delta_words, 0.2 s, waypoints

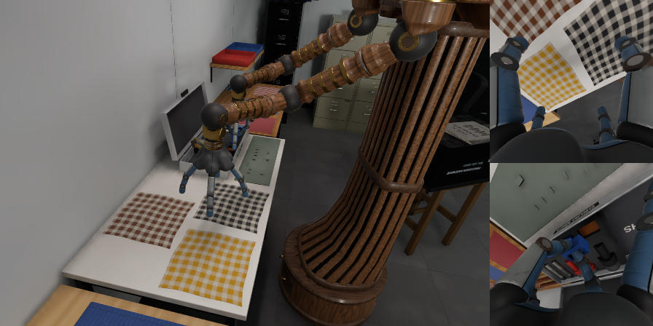R -1 693 1409, 1 98 19, -100 0 7, 5, tips 0 -12 178, 146 0 158, 0 13 179, -146 0 158. L -72 640 829, 0 100 0, 2 0 100, 195, tips 0 110 179, 110 0 179, 0 -110 179, -110 0 179. Base. Camera 1640, 3 53 85, 100 -6 0

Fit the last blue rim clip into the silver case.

R left 20 down 35 near 25 cw 6 close 5t500506497i500500500m500493496r500500500 L near 1 tipaway 0 B500500500
